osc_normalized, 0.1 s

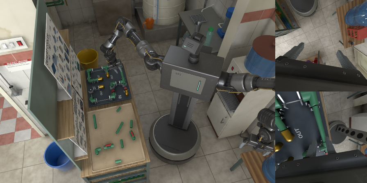R -54 -610 113, -13 22 -97, -52 81 26, 29. L 419 447 398, 0 0 -100, 0 100 0, 110. Camera 1038 70 1549, -53 -25 -81, -38 92 -3

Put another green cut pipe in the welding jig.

[0.122, 0.056, 0.002, -0.008, -0.022, -0.041, 0.42, 0.000, 0.000, 0.000, 0.000, 0.000, 0.000, -1.00]
